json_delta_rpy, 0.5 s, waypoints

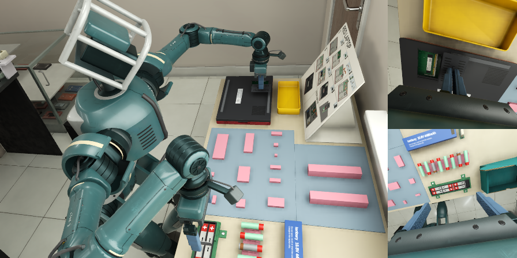R 351 -325 254, -1 0 -100, 0 -100 0, 110. L 430 474 61, 0 -1 -100, 0 -100 1, 5. Base. Camera 507 -690 866, -26 71 -66, 97 21 -15

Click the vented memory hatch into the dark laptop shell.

{"right": {"position": {"x": 0.1, "y": 0.1, "z": -0.1}}, "left": {"position": {"x": -8.8, "y": 61.8, "z": -12.9}, "rotation": {"roll": 0.3, "pitch": 0.0, "yaw": 0.0}, "grip": 0.00}, "base": {"forward": -0.1, "left": 0.0, "turn_left": 0.0}}
